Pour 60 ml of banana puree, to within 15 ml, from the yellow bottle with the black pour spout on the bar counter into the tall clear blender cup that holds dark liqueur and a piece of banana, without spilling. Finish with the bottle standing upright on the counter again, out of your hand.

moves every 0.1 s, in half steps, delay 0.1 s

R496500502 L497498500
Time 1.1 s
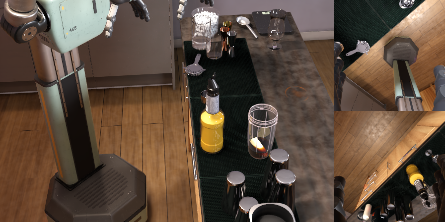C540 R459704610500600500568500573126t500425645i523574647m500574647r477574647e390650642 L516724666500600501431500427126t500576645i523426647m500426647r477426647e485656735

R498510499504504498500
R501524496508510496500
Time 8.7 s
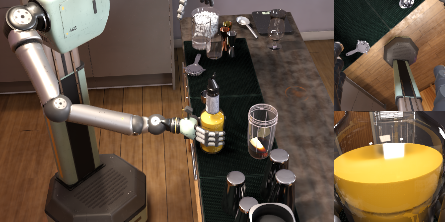C540 R536803592599500487487501401089t500445645i523552647m500552647r477552647e393778597 L516724666500600501431500427126t500576645i523426647m500426647r477426647e485656735

Rt500504500i500495500m500495500r500495500
Rt500504500i500495500m500495500r500495500
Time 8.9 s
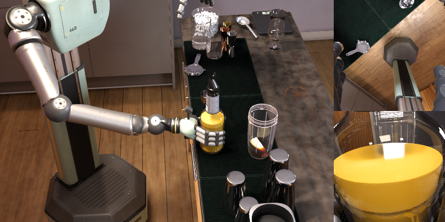C540 R536803592599500487487501401083t500447645i523548647m500548647r477548647e393778597 L516724666500600501431500427126t500576645i523426647m500426647r477426647e485656735

Rt500504500i500495500m500495500r500495500
Rt500504500i500495500m500495500r500495500
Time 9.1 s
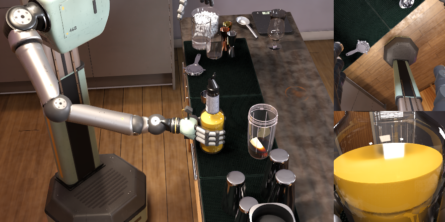C540 R536803592599500487487501401078t500449645i523545647m500545647r477545647e393778597 L516724666500600501431500427126t500576645i523426647m500426647r477426647e485656735

Rt500505500i500495500m500495500r500495500
Rt500505500i500495500m500495500r500495500
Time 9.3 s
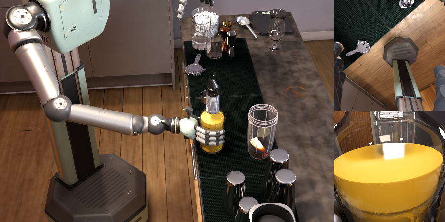C540 R536803592599500487487501401074t500451645i523542647m500542647r477542647e393778597 L516724666500600501431500427126t500576645i523426647m500426647r477426647e485656735

Rt500505500i500495500m500495500r500495500
Rt500505500i500499500m500495500r500495500
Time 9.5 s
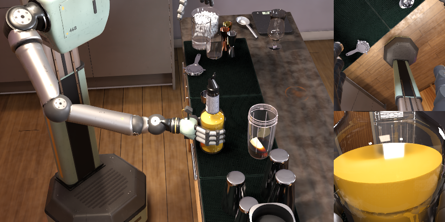C540 R536803592599500487487501401070t500453645i523540647m500540647r477540647e393778597 L516724666500600501431500427126t500576645i523426647m500426647r477426647e485656735

Rt500501500m500499500r500499500
Rt500514499i500493499m500494499r500494499
Rt500527495i500486498m500488498r500488498
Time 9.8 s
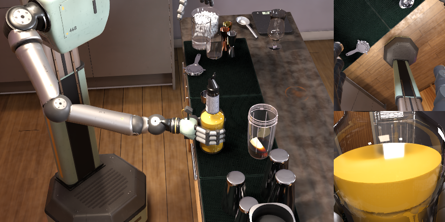C540 R536803592599500487487501401064t500455645i523538647m500537647r477537647e392778597 L516724666500600501431500427126t500576645i523426647m500426647r477426647e485656735

Rt500535492i500482497m500483497r500483497
hold
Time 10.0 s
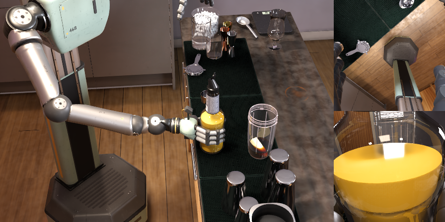C540 R536803592599500487487501401058t500459644i523535646m500535646r477535646e393778597 L516724666500600501431500427126t500576645i523426647m500426647r477426647e485656735

Rt500530493
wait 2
R496490502e504490495
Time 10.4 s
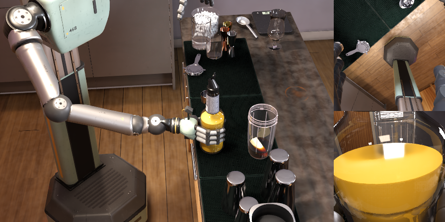C540 R536803592599500487487501401056t500460644i523533645m500533645r477534645e393778597 L516724666500600501431500427126t500576645i523426647m500426647r477426647e485656736

R496478499497500500500
R494458491496502499500
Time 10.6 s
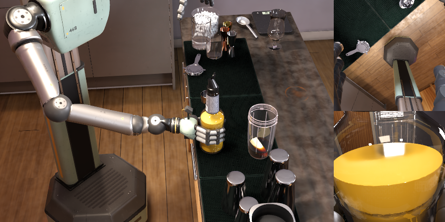C540 R536803592599500487487500401055t500460644i523533645m500533645r477534645e393777596 L516724666500600501431500427126t500576645i523426647m500426647r477426647e485656736

R493436480493504500500
R488428469483510502500
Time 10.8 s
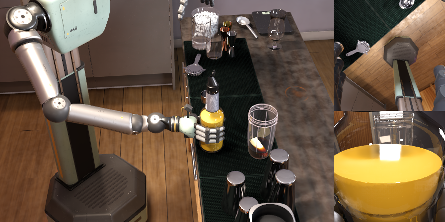C540 R536799591599500486486498401055t500460644i523533645m500533645r477534645e392776595 L516724666499600501431500427126t500576645i523426647m500426647r477426647e485656736

R486436459475516506500e495464474
R485444456474520508500e501466478
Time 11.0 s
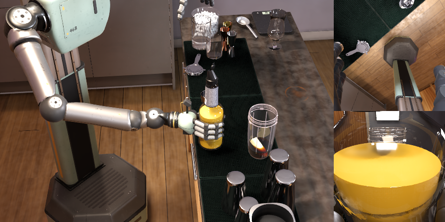C540 R535792587598500481481491402055t500460644i523533645m500533645r477533645e390773592 L516724666500600501431500427126t500576645i523426647m500426647r477426647e485656736

R486452452474522508500e502470484
R486458452474522508500e506476489
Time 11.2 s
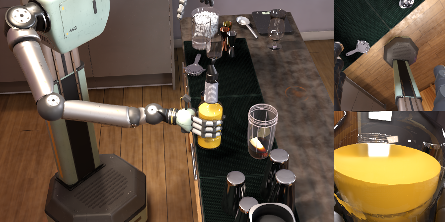C540 R533787581596500474474481405055t500460644i523533645m500533645r477533645e389769589 L516724666500600501431500427126t500576645i523426647m500426647r477426647e485656736

R484460448476526509500e507478490
R482464451477526510500e510480493
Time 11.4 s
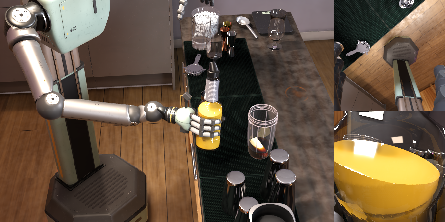C540 R532783575594500465467471410055t500460644i523533645m500533645r477533645e389767588 L516724666499600501431500427126t500576645i523426647m500426647r477426647e485656736

R483464452479526512500e514480495
R485468454480528513500e520482500
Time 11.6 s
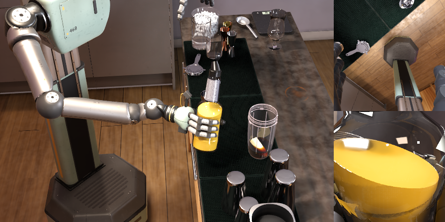C540 R530780570590499456459462417055t500460644i523533645m500533645r477533645e390765587 L516724666499600501432500427126t500576645i523426647m500426647r477426647e485656736

R487472458479528514500e525484504
R487474460481528516500e528486506
